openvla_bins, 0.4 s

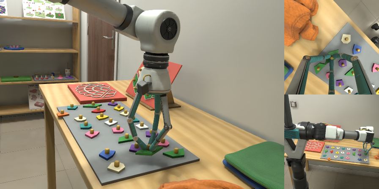R 18 130 629, -6 96 27, -64 -24 73, 8, tips 0 -10 199, 9 5 199, -9 5 199. Base. Camera 1125, 6 -96 -26

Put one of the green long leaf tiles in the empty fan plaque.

128 127 127 128 128 128 0 128 128 128 128 128 128 128 128 128 128 128 128
